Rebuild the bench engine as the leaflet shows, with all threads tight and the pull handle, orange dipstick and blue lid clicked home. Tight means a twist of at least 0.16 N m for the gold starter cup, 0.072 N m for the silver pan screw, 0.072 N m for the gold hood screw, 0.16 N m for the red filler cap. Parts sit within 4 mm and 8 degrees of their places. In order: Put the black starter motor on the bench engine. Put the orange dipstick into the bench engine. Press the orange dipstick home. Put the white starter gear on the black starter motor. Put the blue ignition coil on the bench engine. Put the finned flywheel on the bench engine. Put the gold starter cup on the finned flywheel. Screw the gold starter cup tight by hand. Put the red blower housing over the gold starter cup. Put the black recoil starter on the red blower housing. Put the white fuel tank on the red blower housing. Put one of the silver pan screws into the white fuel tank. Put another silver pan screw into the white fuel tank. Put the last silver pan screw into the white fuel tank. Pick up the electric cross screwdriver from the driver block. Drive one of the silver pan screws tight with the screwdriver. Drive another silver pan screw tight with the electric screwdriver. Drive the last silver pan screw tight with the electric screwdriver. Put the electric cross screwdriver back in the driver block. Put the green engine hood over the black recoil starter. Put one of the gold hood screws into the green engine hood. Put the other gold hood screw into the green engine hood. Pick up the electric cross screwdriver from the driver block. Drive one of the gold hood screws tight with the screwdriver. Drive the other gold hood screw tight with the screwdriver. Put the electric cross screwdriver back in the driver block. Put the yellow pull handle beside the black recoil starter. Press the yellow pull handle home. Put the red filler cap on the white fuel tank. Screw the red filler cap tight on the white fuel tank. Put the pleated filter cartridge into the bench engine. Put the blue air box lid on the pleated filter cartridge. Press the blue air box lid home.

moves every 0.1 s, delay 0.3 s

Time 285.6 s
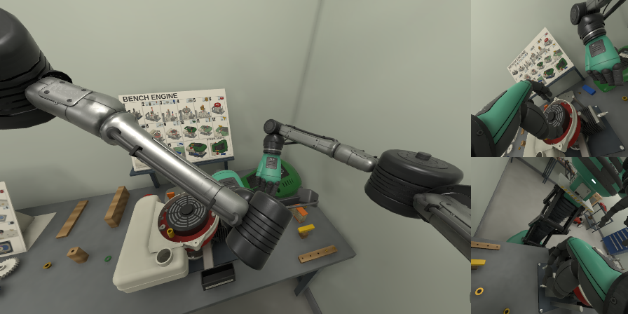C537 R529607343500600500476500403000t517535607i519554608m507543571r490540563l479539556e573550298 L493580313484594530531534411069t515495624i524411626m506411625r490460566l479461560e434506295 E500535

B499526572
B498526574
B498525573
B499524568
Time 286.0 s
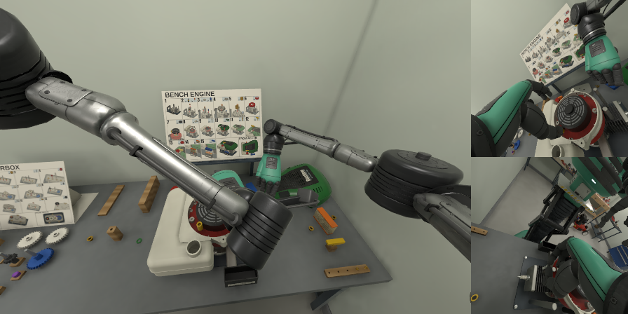C537 R530607342500600499476500403000t517535607i519554608m507543571r490540563l479539556e570550300 L493580313484594530532534411069t515495624i524411626m506411625r490460566l479461560e432506293 E500536

B499521559
B499517548
B500512536
R503500499501500501500 B500507521
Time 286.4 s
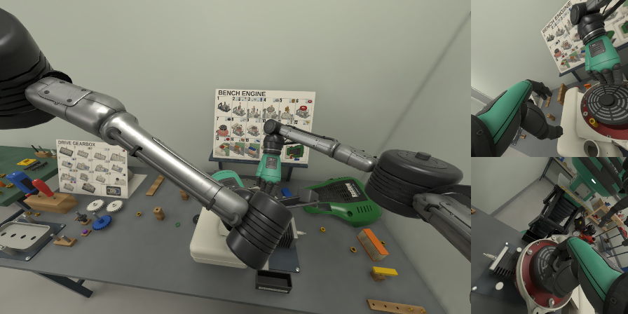C537 R530607342501600499476500403000t517535607i519554608m507543571r490540563l479539556e574550298 L494580313485594530532534411069t515495624i524411626m506411625r490460566l479461560e435506295 E500535

hold
hold
hold
hold
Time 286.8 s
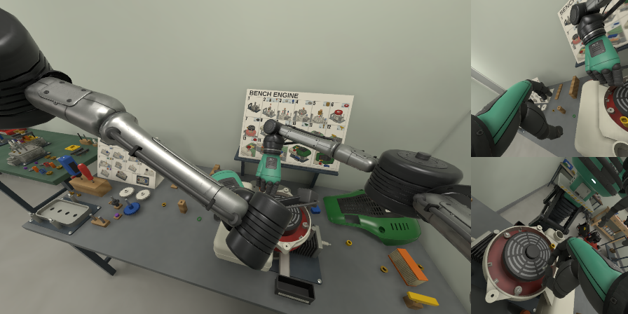C537 R530607342501600500476500403000t517535607i519554608m507543571r490540563l479539556e575550299 L494580313485594530532534411069t515495624i524411626m506411625r490460566l479461560e436506295 E500535

hold
R492501495
R485503489
R477504482
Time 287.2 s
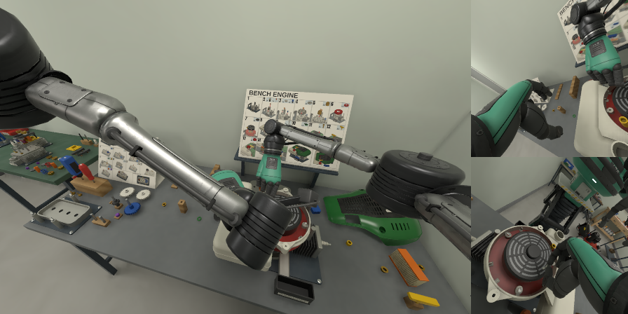C537 R530607343500600500476500403000t517535607i519554608m507543571r490540563l479539556e574550298 L493580313484594530531534411069t515495624i524411626m506411625r490460566l479461560e435506295 E500535

R471505478500499500500
R472509479
R477513483
R487514491499500500500
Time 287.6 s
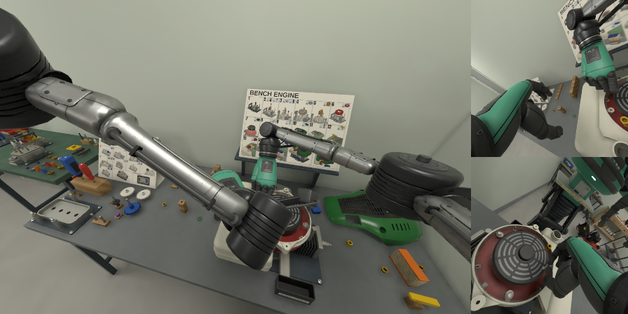C537 R524608338500600500476500403000t517535607i519554608m507543571r490540563l479539556e575552298 L493580313484594530531534411069t515495624i524411626m506411625r490460566l479461560e435506295 E500535

R496512497
R500507500
hold
hold
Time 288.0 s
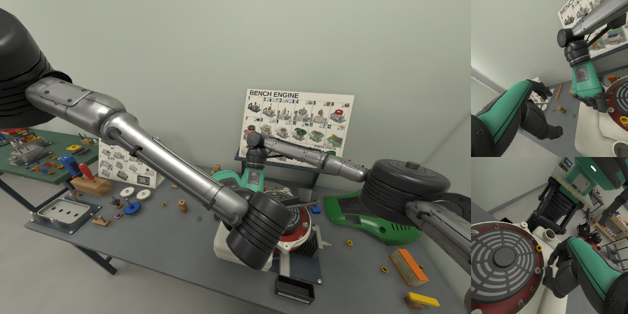C537 R515613332501600500477500403000t517535607i519554608m507543571r490540563l479539556e572555298 L493580313484594530532534411069t515495624i524411626m506411625r490460566l479461560e435506295 E500535

hold
hold
hold
hold
hold
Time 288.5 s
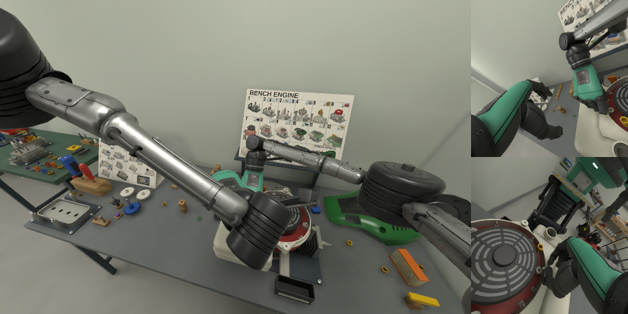C537 R515615332501600500477500403000t517535607i519554608m507543571r490540563l479539556e572556298 L493580313484594530531534411069t515495624i524411626m506411625r490460566l479461560e435506295 E500535

hold
R500503499502500499500
R499507499503500499500e502498500
R499509499503500499500
R500508499
R500505499501500500500
hold
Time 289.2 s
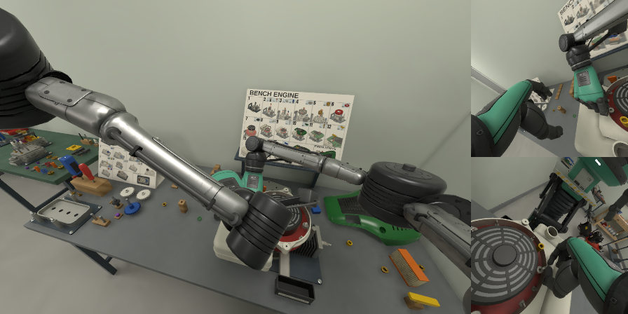C537 R515617331502600502477502403000t517535607i519554608m507543571r490540563l479539556e572556298 L493580313484594530531534411069t515495624i524411626m506411625r490460566l479461560e435506295 E500535

hold
hold
hold
hold
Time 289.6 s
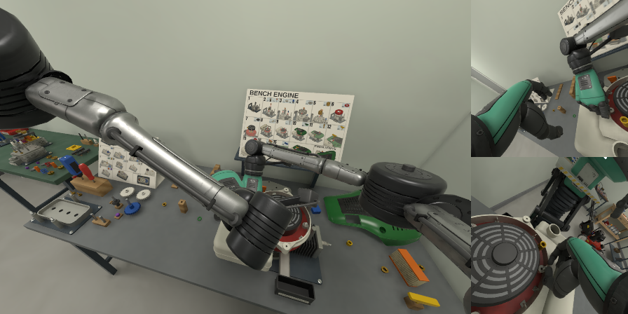C537 R514619331502600504477504403000t517535607i519554608m507543571r490540563l479539556e573556297 L493580313484594530531534411069t515495624i524411626m506411625r490460566l479461560e435506295 E500535

hold
R501501500
R501503500
R501505500
R500504500
R499503499
R499502499
R499502499
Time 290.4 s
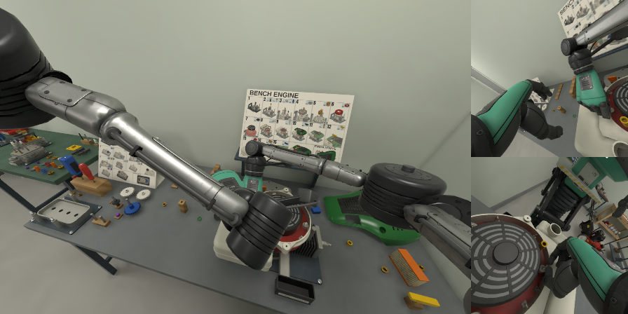C537 R515620331502600504477504403000t517535607i519554608m507543571r490540563l479539556e573557297 L493580313484594530531534411069t515495624i524411626m506411625r490460566l479461560e435506295 E500535

R499503500
R500504500
R500504500
R500504499
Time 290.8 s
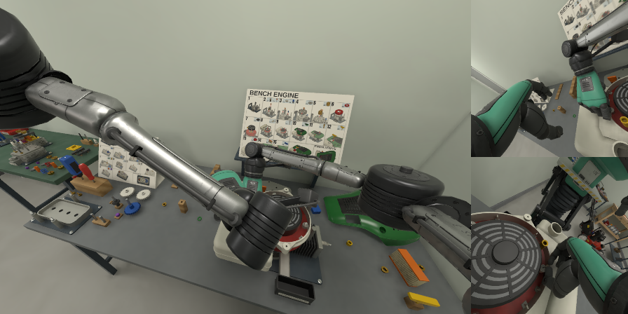C537 R514621331502600504477504403000t517535607i519554608m507543571r490540563l479539556e572558297 L493580313484594530531534411069t515495624i524411626m506411625r490460566l479461560e435506295 E500535

R500504499
R500504500
R500499500
hold
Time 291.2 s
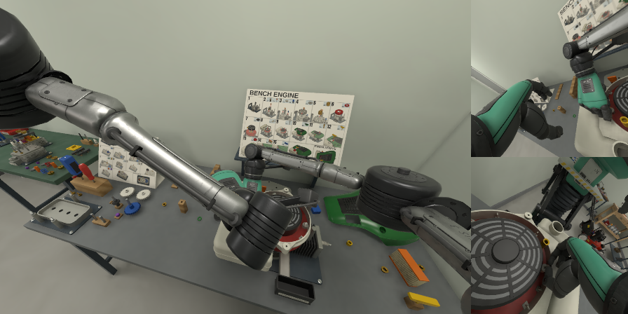C537 R514623331502600504477504403000t517535607i519554608m507543571r490540563l479539556e572558297 L493580313484594530531534411069t515495624i524411626m506411625r490460566l479461560e435506295 E500535

hold
hold
hold
hold
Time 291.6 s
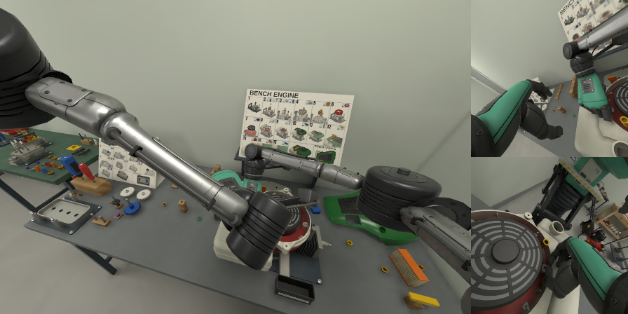C537 R514623331502600504477504403000t517535606i519554608m507543571r490540563l479539556e572558297 L493580313484594530531534411069t515495624i524411626m506411625r490460566l479461560e435506295 E500535

R500500500
hold
hold
hold
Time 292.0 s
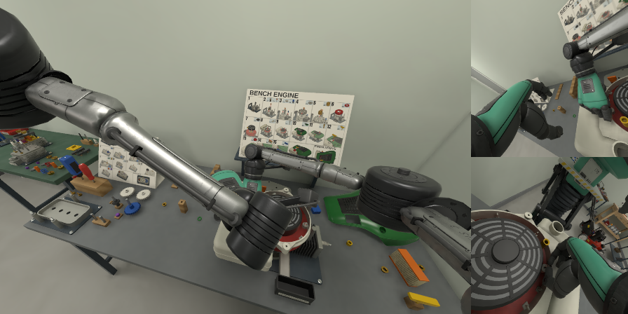C537 R514623331502600504477504403000t517535606i519554608m507543571r490540563l479539556e572558297 L493580313484594530531534411069t515495624i524411626m506411625r490460566l479461560e435506295 E500535

hold
hold
R501498500
R501497500
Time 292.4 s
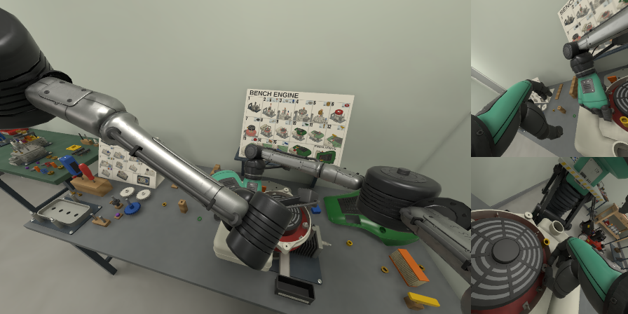C537 R514623331502600504477504403000t517535606i519554608m507543571r490540563l479539556e572558297 L493580313484594530531534411069t515495624i524411626m506411625r490460566l479461560e435506295 E500535

hold
R500499499500499499500
hold
hold
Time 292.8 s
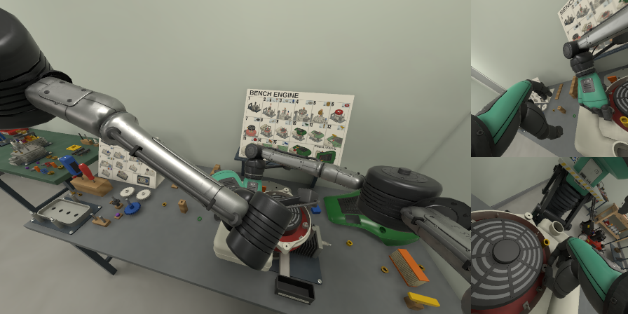C537 R515622331502600504477504403000t517535606i519554608m507543571r490540563l479539556e572558297 L493580313484594530531534411069t515495624i524411626m506411625r490460566l479461560e435506295 E500535

R500502500
R500504500
R500504500
R500503500
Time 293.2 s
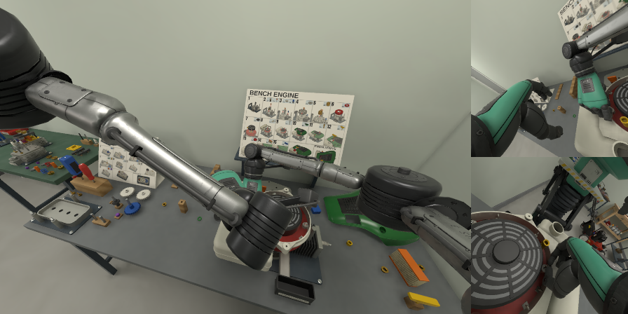C537 R515622331503600504478504403000t517535606i519554608m507543571r490540563l479539556e572558297 L493580313484594530531534411069t515495624i524411626m506411625r490460566l479461560e435506295 E500535

hold
hold
Rt501502499
R500501500500501500500t500501500i500499500
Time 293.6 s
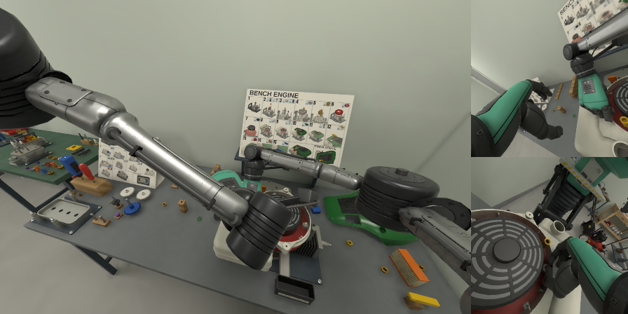C537 R515624331503600504478504402000t517535606i519554608m507543571r490540563l479539556e571559297 L493580313484594530531534411069t515495624i524411626m506411625r490460566l479461560e435506295 E500535

Rt500499500i500501500
R500500500500500500500
Rt500498500i500503500
Rt500497500i500504500
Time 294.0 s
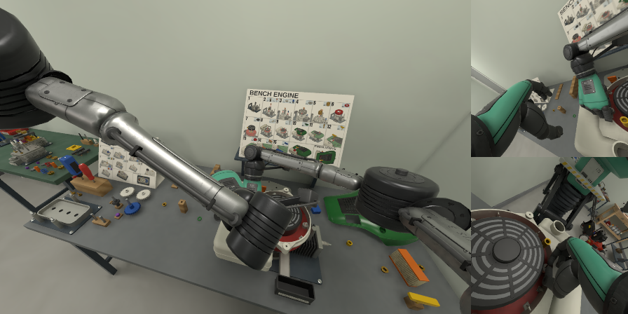C537 R515624331503600504478504403000t517535607i519554608m507543571r490540563l479539556e571559297 L493580313484594530531534411069t515495624i524411626m506411625r490460566l479461560e435506295 E500535

R500495500t500495500i499507500
R500489499t500495500i498511500m500500502r500500502l500500502
R500483500t500498500i498508500
R500482500i499503500m500500502r500500502
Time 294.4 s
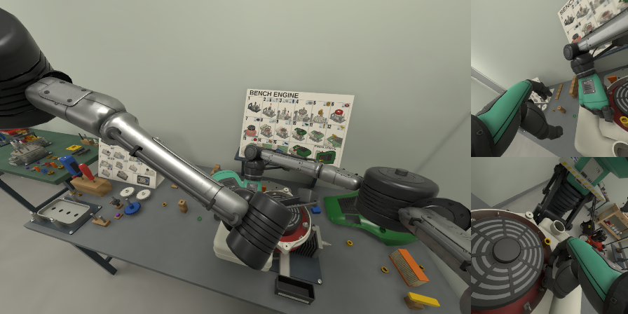C537 R515624331503600503478504403001t517533607i519555607m506543571r490540563l479539556e571559297 L493580313484594530531534411069t515495624i524411626m506411625r490460566l479461560e435506295 E500535

R500485500t500501500m500500502r500500502l501500501
R500490500i500499500l501500501
R500494500
Rl500500501
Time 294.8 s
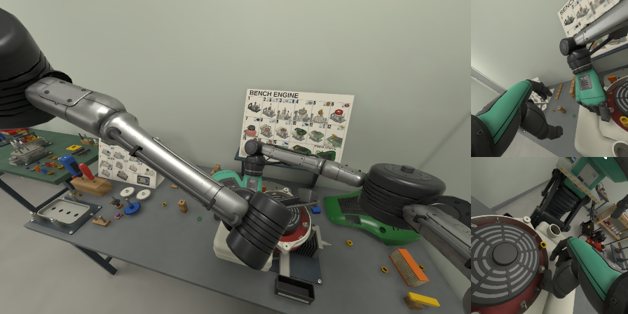C537 R515618331503600504478504403010t517529607i518565608m506543573r490540565l478539558e573557297 L493580313484594530531534411069t515495624i524411626m506411625r490460566l479461560e435506295 E500535

hold
hold
Rt500499501i500501502m500500501
Rt501493509i499509511m499501509r500499505l501499501
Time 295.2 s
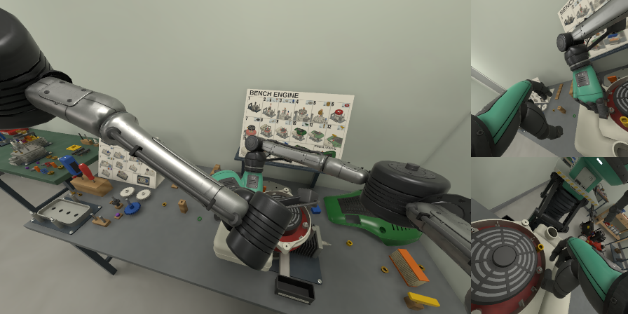C537 R515615331503600504478504403009t517530606i518564608m507543574r490540566l479539560e573556297 L493580313484594530531534411069t515495624i524411626m506411625r490460566l479461560e435506295 E500535

Rt501478517i498524517m498514534r500500523l502497513
Rt499465516i502534514m498544548r498523549l499509538
Rt500466507i504530505m498558539r497556550l493541547
Rt497479500i505517499m500543518r497558531l491565529
Rt498491498i503507499m500523502r500541507l493552507
Rm500511499r501519498l499526495
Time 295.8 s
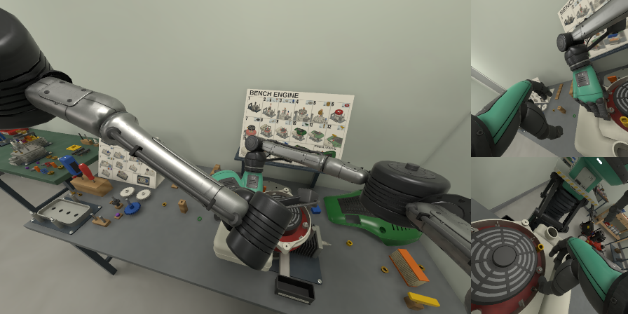C537 R515615331503600504478504403033t518517620i516581623m505547597r490538581l480536567e573556297 L493580313484594530531534411069t515495624i524411626m506411625r490460566l479461560e435506295 E500535

Rm500508500r501511498l501510495
Rr500507499
R500496500t500505501i500490501m500491500r500493500l500493503
R500489500t500510501i500485501m500488500r500488500l500491504
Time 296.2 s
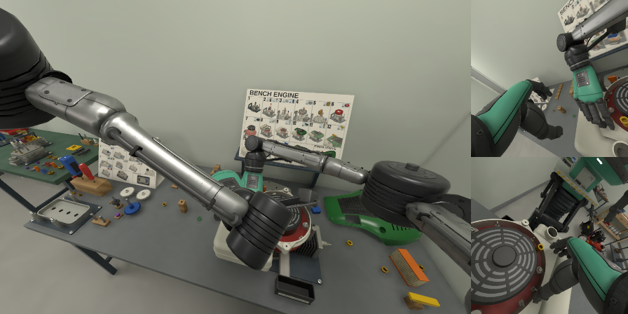C537 R515615331503600504478504403096t515488623i521606624m504602625r488600622l471597606e573556297 L493580313484594530531534411069t515495624i524411626m506411625r490460566l479461560e435506295 E500535

R500484500t500513501i500486501m500489500r500488500l500491504
R500482500t500513500i500495500m500489500r500489500l500494502
R500486500t500506500i500495500m500495500r500495500e502491501
R500493500t500505500i500496500m500495500r500495500
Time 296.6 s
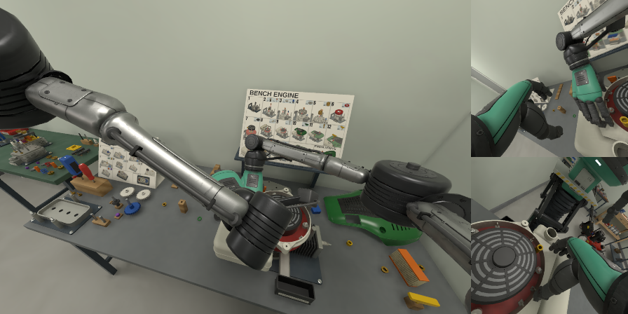C537 R515613331503600504478504403089t515493624i521596625m504598625r488598622l472595607e573555297 L493580313484594530531534411069t515495624i524411626m506411625r490460566l479461560e435506295 E500535

Rt500503500i500498500m500499500
Rt500504500
Rt500501500i500499500
Rt500502500i500497500m500499500 B500501500
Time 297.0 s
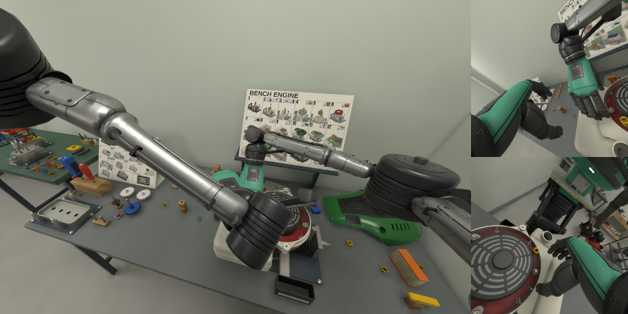C537 R515608331503600504478504403070t515504624i521589625m504590625r488589622l472590609e574552298 L493580313484594530531534411069t515495624i524411626m506411625r490460566l479461560e435506295 E500535

Rt499500500i500499500m500498500 B502505501
R499499499 B504511502
Rt500499500 B505517504
B507523505
B509529506
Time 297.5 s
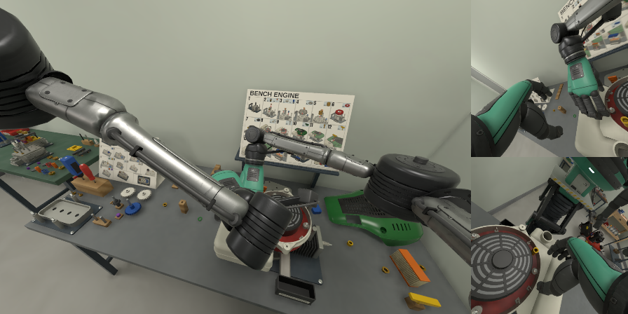C537 R514608331503600504478504403064t515508624i521586625m504588625r488587622l472589609e573552298 L493580313484594530531534411069t515495624i524411626m506411625r490460566l479461560e434506296 E500535

B511534507
B512539508
B513543509
B515548509
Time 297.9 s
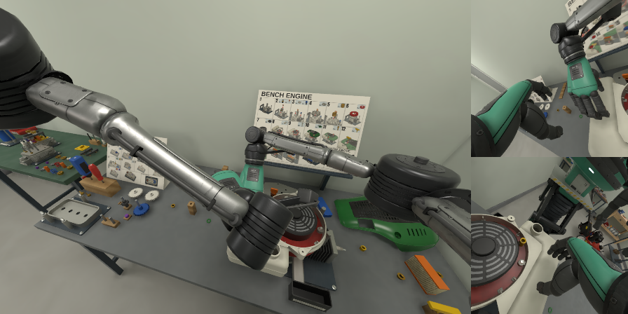C537 R514608331503600504478504403065t515507624i521587625m504587625r488587622l472589609e576552297 L493580313484594530531534411069t515495624i524411626m506411625r490460566l479461560e437506295 E500535

B516552510
B517557512
R498500501 B518560513
B520563513
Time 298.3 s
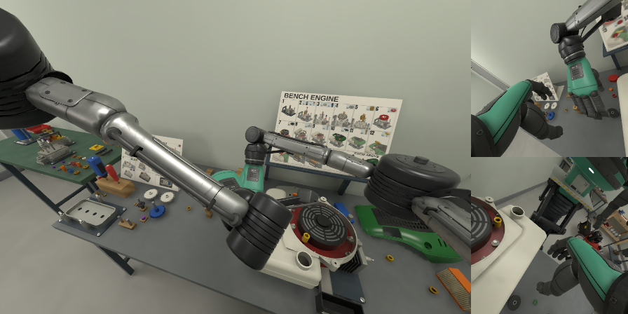C537 R514608331502600504478504403065t515507624i521587625m504587625r488587622l472589609e577552297 L493580313484594530531534411069t515495624i524411626m506411625r490460566l479461560e438506295 E500535

B521566513
B521568514
B521570514
B521571515
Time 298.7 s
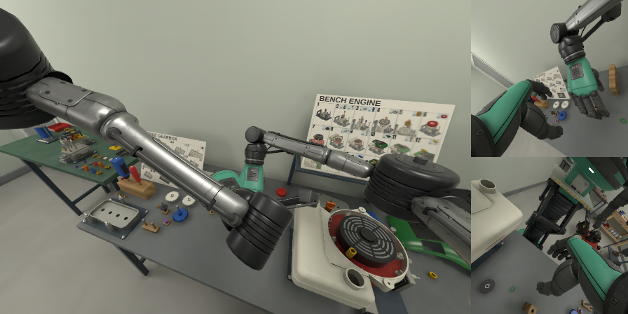C537 R514608331503600504478504403065t515507624i521587625m504587625r488587622l472589609e578552297 L493580313484594530531534411069t515495624i524411626m506411625r490460566l479461560e439506295 E500535

B522572515
B522572515
B522572514
B522572514
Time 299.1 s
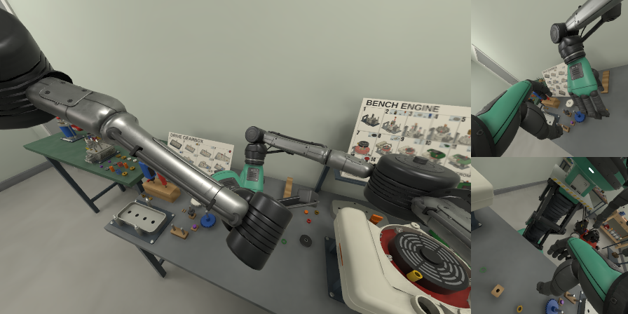C537 R515608331503600504478504403065t515507624i521587625m504587625r488587622l472589609e578552296 L493580313484594530531534411069t515495624i524411626m506411625r490460566l479461560e439506294 E500535

B522571515
B521569515
B520566514
B520564513
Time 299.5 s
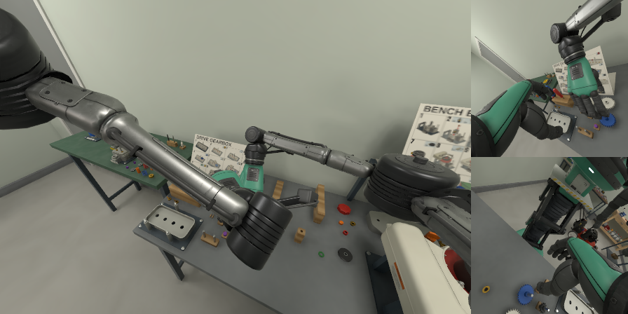C537 R515608331503600504478504403065t515507624i521587625m504587625r488587622l472589609e578552296 L493580313484594530531534411069t515495624i524411626m506411625r490460566l479461560e439506294 E500535

B519561512
B518558512
B516554511
B515550510
